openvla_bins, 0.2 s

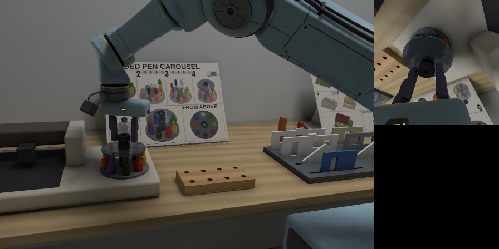R -167 26 694, -3 96 28, -99 -7 13, 38. Camera 358, 4 -96 -29

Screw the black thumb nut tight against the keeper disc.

129 130 122 131 50 104 134
